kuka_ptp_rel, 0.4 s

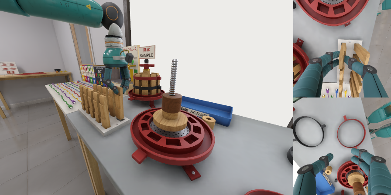R joints 100 63 -72 118 103 -90 -69, 387 -143 214, 0 0 -100, -82 57 0, 44, tips 0 -31 145, 12 30 146, -12 30 147. L joints 86 76 -73 99 -83 85 -152, 474 309 149, 0 0 -100, -97 25 0, 5, tips 0 11 144, 12 -11 146, -12 -11 146. Torso joints 477. Base. Head 27 20. Camera 191 42 252, 84 43 -34, 45 -89 0

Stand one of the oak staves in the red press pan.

R: PTP_REL {A1 0.16, A2 0.09, A3 0.10, A4 0.03, A5 0.06, A6 -0.08, A7 0.00}
R: GRIP(45.0)
L: PTP_REL {A1 9.91, A2 -6.93, A3 -0.19, A4 -6.03, A5 3.58, A6 6.73, A7 20.74}
L: GRIP(0.0)
